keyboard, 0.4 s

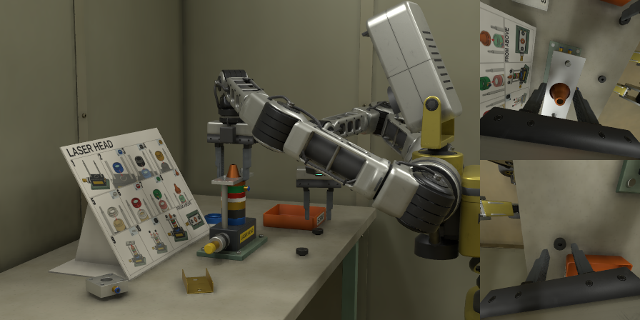R 196 390 1714, 0 100 0, -100 0 8, 42. L -16 264 1583, 0 100 1, 94 0 -35, 52. Base. Camera 441, 0 14 99, 100 0 0

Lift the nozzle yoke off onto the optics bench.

L> d1 r16 x10
